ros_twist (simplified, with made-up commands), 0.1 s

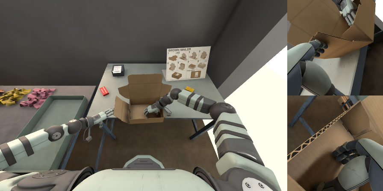R 462 -57 794, 1 1 -100, -10 100 1, 62, tips 14 -1 104, 18 75 105, 4 74 105, -11 77 102. L 392 233 856, 25 -27 -93, -61 70 -37, 81, tips 12 31 89, 18 -110 90, 3 -111 91, -11 -111 88. Base. Head 0 52. Camera 124 2 1465, 62 0 -79, 0 -100 0

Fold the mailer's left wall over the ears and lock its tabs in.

right_twist: {linear: {x: 0.000, y: 0.000, z: 0.000}, angular: {x: 0.00, y: 0.00, z: 0.00}}
right_gripper: {position: 0.060}
right_thumb: {thumb_x: 0.000, thumb_y: 0.000, thumb_z: 0.000}
right_index: {index_x: 0.000, index_y: 0.000, index_z: 0.000}
right_middle: {middle_x: 0.000, middle_y: 0.000, middle_z: 0.000}
right_ring: {ring_x: 0.000, ring_y: 0.000, ring_z: 0.000}
left_twist: {linear: {x: 0.060, y: -0.022, z: 0.051}, angular: {x: 0.01, y: 0.04, z: -0.66}}
left_gripper: {position: 0.081}
left_thumb: {thumb_x: 0.000, thumb_y: 0.000, thumb_z: 0.000}
left_index: {index_x: 0.000, index_y: 0.000, index_z: 0.000}
left_middle: {middle_x: 0.000, middle_y: 0.000, middle_z: 0.000}
left_ring: {ring_x: 0.000, ring_y: 0.000, ring_z: 0.000}
cmd_vel: {linear: {x: 0.000, y: 0.000}, angular: {z: 0.00}}
head: {pan: 0.00, tilt: 0.00}
